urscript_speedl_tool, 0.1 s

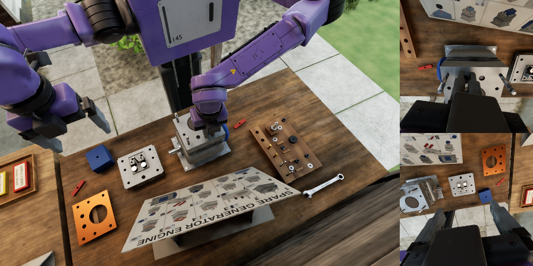R -268 363 186, 0 100 0, -91 0 -42, 94. L 6 556 289, 0 100 0, -97 0 -26, 11. Base. Camera 1539, -3 89 46, 100 4 0

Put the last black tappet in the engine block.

speedl(in_tool([0.000, 0.000, 0.000, 0.00, 0.00, 0.00]), a=5) # right
rq_move(0) # right
speedl(in_tool([-0.003, -0.004, 0.006, 0.00, 0.00, 0.00]), a=5) # left
rq_move(234) # left
set_base([0.000, 0.000, 0.00])
